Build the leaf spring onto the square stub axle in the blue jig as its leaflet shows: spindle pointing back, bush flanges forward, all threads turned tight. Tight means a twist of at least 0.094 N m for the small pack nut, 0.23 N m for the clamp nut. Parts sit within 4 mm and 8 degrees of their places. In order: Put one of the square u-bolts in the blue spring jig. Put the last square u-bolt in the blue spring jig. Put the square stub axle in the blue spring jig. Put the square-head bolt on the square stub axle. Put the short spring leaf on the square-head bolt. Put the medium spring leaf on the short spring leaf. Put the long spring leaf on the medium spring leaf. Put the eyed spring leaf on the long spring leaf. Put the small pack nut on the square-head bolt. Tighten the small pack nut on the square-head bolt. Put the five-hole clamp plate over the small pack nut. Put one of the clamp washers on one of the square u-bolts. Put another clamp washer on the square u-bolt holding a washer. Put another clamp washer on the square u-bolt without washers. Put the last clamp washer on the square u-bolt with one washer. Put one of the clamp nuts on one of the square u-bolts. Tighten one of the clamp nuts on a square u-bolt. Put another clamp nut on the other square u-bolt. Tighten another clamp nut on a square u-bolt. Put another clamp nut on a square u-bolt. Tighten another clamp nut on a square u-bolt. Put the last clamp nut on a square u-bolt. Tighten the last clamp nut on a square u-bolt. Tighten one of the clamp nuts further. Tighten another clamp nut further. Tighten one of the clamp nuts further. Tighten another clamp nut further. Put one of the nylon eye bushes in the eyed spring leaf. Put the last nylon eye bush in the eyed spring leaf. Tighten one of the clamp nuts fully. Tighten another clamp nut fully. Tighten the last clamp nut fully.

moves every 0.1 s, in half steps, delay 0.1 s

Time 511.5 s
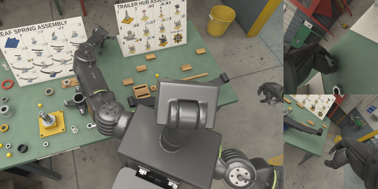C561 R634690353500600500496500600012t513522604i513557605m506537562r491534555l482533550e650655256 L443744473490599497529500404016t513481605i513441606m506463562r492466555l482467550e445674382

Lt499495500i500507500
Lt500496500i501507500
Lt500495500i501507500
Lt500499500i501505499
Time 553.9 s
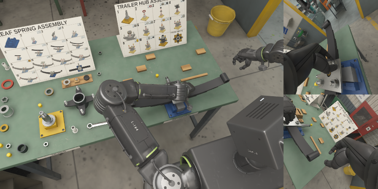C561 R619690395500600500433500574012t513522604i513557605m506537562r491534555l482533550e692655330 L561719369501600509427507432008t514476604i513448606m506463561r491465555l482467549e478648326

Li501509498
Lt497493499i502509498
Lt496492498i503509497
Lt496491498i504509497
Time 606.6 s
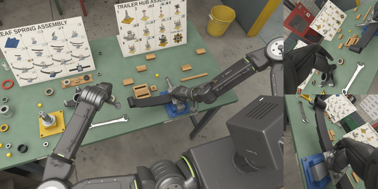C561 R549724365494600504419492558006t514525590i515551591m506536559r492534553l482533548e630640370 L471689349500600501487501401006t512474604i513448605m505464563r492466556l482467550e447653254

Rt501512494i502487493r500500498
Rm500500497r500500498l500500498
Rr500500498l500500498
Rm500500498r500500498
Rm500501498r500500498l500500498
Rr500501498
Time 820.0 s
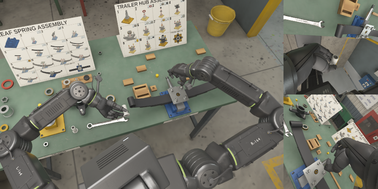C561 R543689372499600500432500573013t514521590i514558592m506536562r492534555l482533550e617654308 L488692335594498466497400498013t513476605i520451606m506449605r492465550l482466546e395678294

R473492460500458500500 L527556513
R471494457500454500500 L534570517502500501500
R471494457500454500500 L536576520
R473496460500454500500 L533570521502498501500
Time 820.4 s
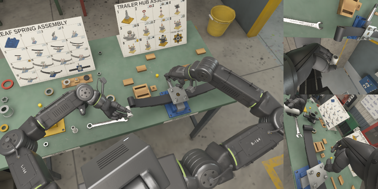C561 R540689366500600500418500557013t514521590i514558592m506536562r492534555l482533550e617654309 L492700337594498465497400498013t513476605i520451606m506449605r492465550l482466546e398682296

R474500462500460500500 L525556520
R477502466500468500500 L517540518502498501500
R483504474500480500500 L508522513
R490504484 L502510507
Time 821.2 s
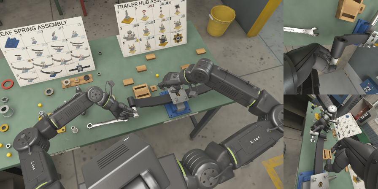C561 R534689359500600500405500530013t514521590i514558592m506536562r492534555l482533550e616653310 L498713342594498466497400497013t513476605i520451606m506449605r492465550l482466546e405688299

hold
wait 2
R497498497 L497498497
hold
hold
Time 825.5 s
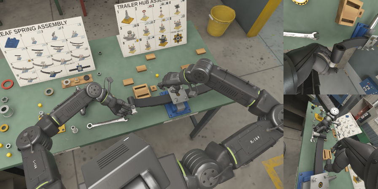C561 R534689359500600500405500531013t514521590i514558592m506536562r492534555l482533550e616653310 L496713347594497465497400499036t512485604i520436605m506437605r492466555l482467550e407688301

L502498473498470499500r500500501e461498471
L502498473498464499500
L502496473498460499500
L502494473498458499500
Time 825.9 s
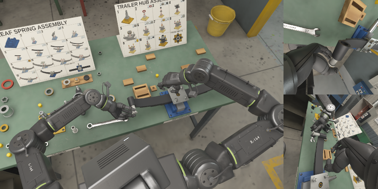C561 R534689359500600500405500531013t514521590i514558592m506536562r492534555l482533550e616653310 L497713344597497477497400499036t512485604i520436605m506437605r492466555l482467550e401687296

L503490476498458499500
L503488476498458499500
L503484478498458499500
L502484480498460499500
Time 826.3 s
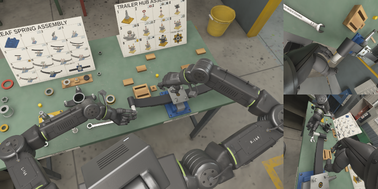C561 R534689359500600500405500531013t514521590i514558592m506536562r492534555l482533550e616653310 L497712341600497503497400499036t512485604i520436605m506437605r492466556l482467550e395685291

L503484484499468497500i500501500
L510486482499478497500e498508493
L518486483501486498500e525596472
L505490491498484499500e548660442
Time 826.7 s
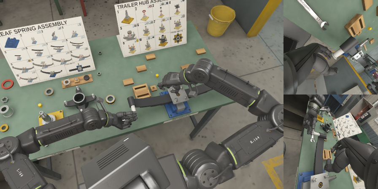C561 R534689359500600500405500531013t514521590i514558592m506536562r492534555l482533550e616653310 L498709338596497527497400499036t512485604i520436605m506437605r492466556l482467550e392682289

L490496499498482499500e548644440
L483500501498484499500e532584458
hold
L498500499500496500500
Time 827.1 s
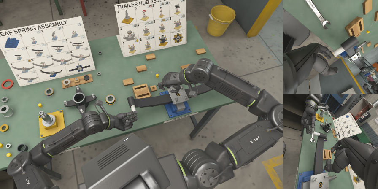C561 R534689359500600500405500531013t514521590i514558592m506536562r492534555l482533550e616653310 L498708338594497535497400500036t512485604i520437605m506437605r492466556l482467550e398704280

hold
L499498497
L499498496
hold
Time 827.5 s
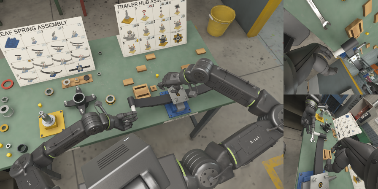C561 R534689359500600500405500531013t514521590i514558592m506536562r492534555l482533550e616653310 L498708338593497536497400500036t512485604i520437605m506437605r492466556l482467550e399705280

hold
L498498499
L497498503
L496498507
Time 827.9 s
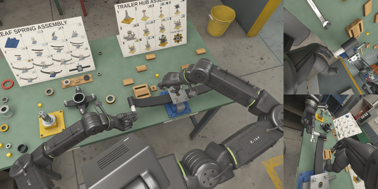C561 R534689359500600500405500531013t514521590i514558592m506536562r492534555l482533550e616653310 L498708338593497536497400500036t512485604i520437605m506437605r492466556l482467550e399705280

L495500509
L496500511
L496498511
L496498513i501499500
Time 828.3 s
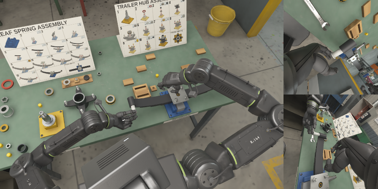C561 R534689359500600500405500531013t514521590i514558592m506536562r492534555l482533550e616653310 L498708340593497536497400500036t512485604i519437605m506437605r492466556l482467550e399705280

L494498513
L494500513
L494500511
L494500511
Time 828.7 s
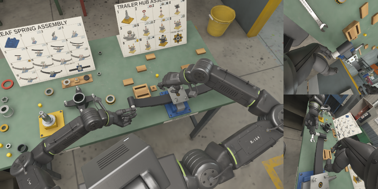C561 R534689359500600500405500531013t514521590i514558592m506536562r492534555l482533550e616653310 L497708342593497536497400500036t512485604i520437605m506437605r492466556l482467550e400704281

L494498511501498498500
L494498511
L496498511
L494498511
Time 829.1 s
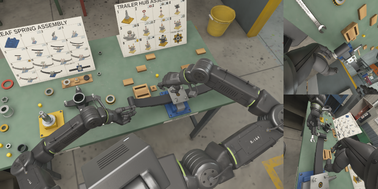C561 R534689359500600500405500531013t514521590i514558592m506536562r492534555l482533550e616653310 L496708345593496537496400500036t512485604i520436605m506437605r492466556l482467550e400704282

L496498507
hold
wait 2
L498500499
L497500503500502500500
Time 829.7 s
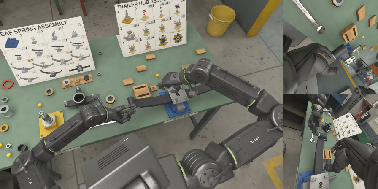C561 R534689359500600500405500531013t514521590i514558592m506536562r492534555l482533550e616653310 L496708346593496537496400500036t512485604i520436605m506437605r492466556l482467550e400704282

L496500505
L496498505
hold
hold
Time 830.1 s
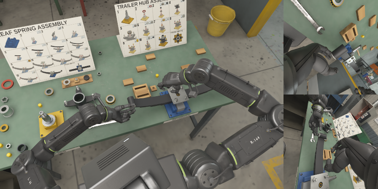C561 R534689358500600500405500531013t514521590i514558592m506536562r492534555l482533550e616653310 L496708347593496536496400500036t512485604i519437605m506437605r492466556l482467550e400704283

hold
L498498499i502499501
L499498497
L499500496
L502500494
L502500492
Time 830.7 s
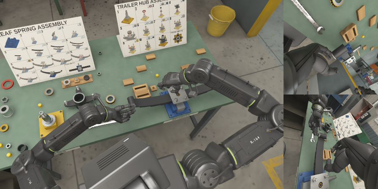C561 R534689359500600500405500531013t514521590i514558592m506536562r492534555l482533550e616653310 L495708347593496536496400500036t512485604i520437606m506437605r492466556l482467550e400704283

L503498490
L502492486
L504486482i499500499
L505480478
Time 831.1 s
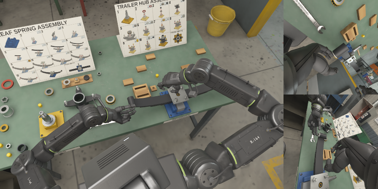C561 R534689359500600500405500531013t514521590i514558592m506536562r492534555l482533550e616653310 L496707345593496536496400500036t512485604i521436606m506437605r492466556l482467550e400704282

L505478478
L504484482
hold
hold
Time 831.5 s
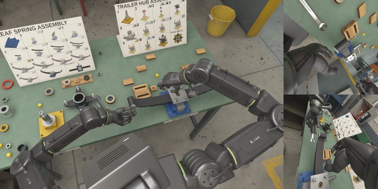C561 R534689359500600500405500531013t514521590i514558592m506536562r492534555l482533550e616653310 L497704342593496536496400500036t512485604i520436605m506437605r492466556l482467550e400704282

L499498497
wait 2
Rt501498504i500503505m499500504
Rt501490511i501513512m499503519
Rt500478514i502524513m499521536
Rt500473510i503524508m500542538
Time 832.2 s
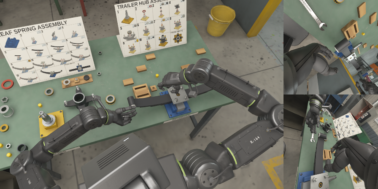C561 R534689359500600500405500531018t514519594i514562597m505536567r492534555l482533550e616653310 L497704342593496536496400500036t512485604i520436605m506437605r492466556l482467550e400703282

Rt499478503i505517501m501550525
Rt499488499i504508499m501533508
Rm501518500
Rt499498499
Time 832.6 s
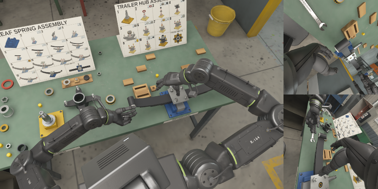C561 R534689359500600500405500531080t514491604i519588605m505583606r492534555l482533550e616653310 L497704342593496536496400500036t512485604i520436605m506437605r492466556l482467550e400703282

Rt499502501i501498501m500497500 L495498496501502503500
Rt499508501i501493501m500489500 L477494495507510511500
Rt500513501i500488500m500488500 L456490492514518517500
Ri500489500m500488500 L440488490520524523500
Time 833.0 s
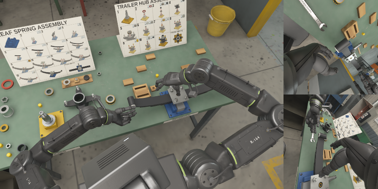C561 R534689359500600500405500531080t513492604i520586605m505584605r492534555l482533550e616653310 L496704342594498535498400499036t512485604i520436605m506437605r492466556l482467550e399702282

Ri500490499m500488500 L434486490521528526500
Ri500489500m500488500 L432486489523530528500
R495500496t500503498i500489500m500495500 L432486491522532530500
R480504491497502503500t499508499i500495500m500495500 L432486489522532530500e465452485
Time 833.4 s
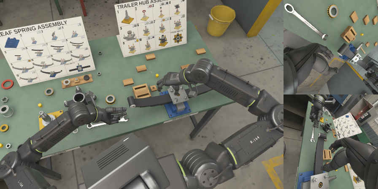C561 R534689359500600500405500531053t513504605i520571605m505569605r492534555l482533550e616653310 L485702340598509520512402486036t512485604i520436605m506437605r492466556l482467550e392695280

R456508486492506506500t500511500i500496500 L432486489523530528500
R428514482486512510500t500511500i500494500m500492499r500500499 L432486489523530528500
R405520476483514514500t500501500i500498500m500499500r500499500e458462552 L432486489523530528500e471454480
R389526473480516517500t500502500i500498500m500499500e447456561 L432486489523530528500e469442480
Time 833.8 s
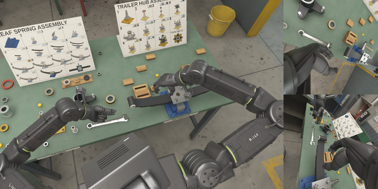C561 R527691357497600496406499534037t513513605i520563605m505563605r492534555l482533550e614651314 L473701338597525504525408469036t512485604i520436605m506437605r492466556l482467550e386688276

R383526472479518519500i500502500m500503500r500500501 L432484489523530528500e467432477
R382526469478520518500t500501500 L432484489522530530500e472438476
R382526469478520518500m500501500 L435484488522530530500e476440476
R382528467478518518500 L435486488522530530500e481450475
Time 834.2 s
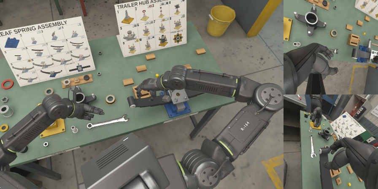C561 R509695353488598485410495543035t513515605i520562605m505563605r492534556l482533550e604643325 L462699337592539492531417453036t512485604i520436605m506437605r492466556l482467550e380677272

R382528469479518519500 L435486488523530528500e482450471
R382528469479520521500 L435486488523530528500e484456470
R382528469479520521500 L437486486523532528500e484454465
R382528467477520520500 L437486486522530530500
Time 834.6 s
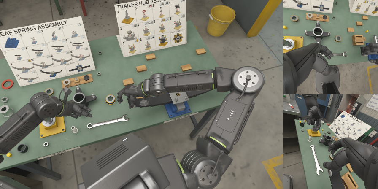C561 R485700348474593473417493555036t513515605i520563605m505564605r492534556l482533550e587638337 L449697334579558482535433434036t512485604i520436605m506437605r492466556l482467550e376668267

R382528469477518520500 L437484486522530530500
R381528471479520521500 L437484486522530530500
R381528471479520521500 L437486486522530530500
R381528471479520521500 L437486486522530530500
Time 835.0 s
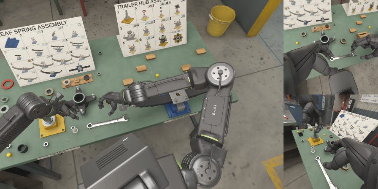C561 R464706342461585464424493565036t513515605i520563605m505564605r492534556l482533550e571649347 L437695332563574478532449420036t512485604i520436605m506437605r492466556l482467550e374663260

R382528469479520521500e407606515 L439486487523530528500
R384534470477522520500 L440486485523530528500
R389542471477522520500 L440488485523530528500
R401562475479522521500 L438486485522530530500
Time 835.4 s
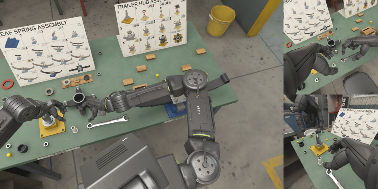C561 R442711337448575459433494574036t513515605i520563605m505564605r492534556l482533550e554666350 L425693330545587479523466409036t512485604i520436605m506437605r492466556l482467550e373661253

R418582480479520519500 L440486485522530530500
R446594485480520517500e460626454 L440486485520530529500
R471596491483518515500 L440488485520530529500
R489578494 L440488485522530530500
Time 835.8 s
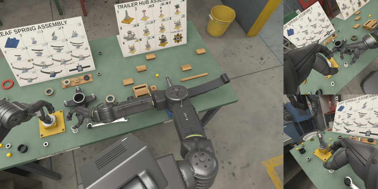C561 R427721334438564456441498581036t513515605i520563605m505564605r492534556l482533550e542688345 L414692328528595484512480403036t512485604i520436605m506437605r492466556l482467550e372661245

R499558497 L440488483523530528500
R502534501 L444488484521528526500
R504520501499502502500 L450490486518524522500
L469494492512516516500
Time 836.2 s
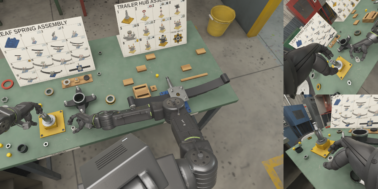C561 R424735333431558456446500584036t513515605i520563605m505564605r492534556l482533550e541700339 L401690326507600495493496400036t512485604i520436605m506437605r492466556l482467550e372660235

L487496496
R502500501
L503498499
hold
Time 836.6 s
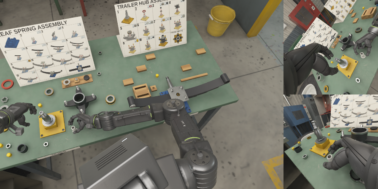C561 R424736333431557456447500585036t513515605i520563605m505564605r492534556l482533550e542701338 L396689325500600500486500401036t512485604i520436605m506437605r492466556l482467550e372660232

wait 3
R506498500 L506498500
hold
L506498500
hold
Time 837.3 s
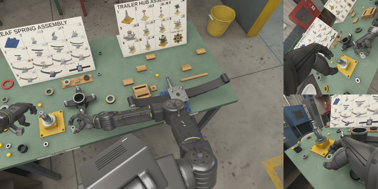C561 R425736333431557456447500585036t513515605i520563605m505564605r492534556l482533550e542701339 L396689325500600500487500401036t512485604i520436605m506437605r492466556l482467550e372660232

hold
hold
R504514499
R506528500
R506534500
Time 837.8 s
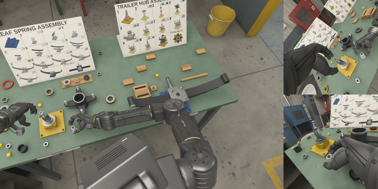C561 R425736333431557456447500585036t513515605i520563605m505564605r492534556l482533550e542701338 L397689326500600500487500401036t512485604i520436605m506437605r492466556l482467550e372660232

R504530499
R504520499
hold
hold
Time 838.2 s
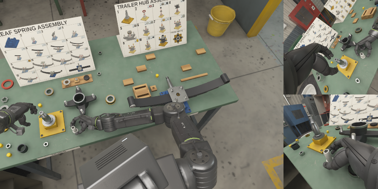C561 R425742333431557456447500585036t513515605i520563605m505564605r492534556l482533550e542705336 L397689326500600500487500401036t512485604i520436605m506437605r492466556l482467550e372660232

Rt500503500i500497500m500498500
Rt500505500i500495500m500495500
Rt500505500
Rt500505500i500495500m500495500
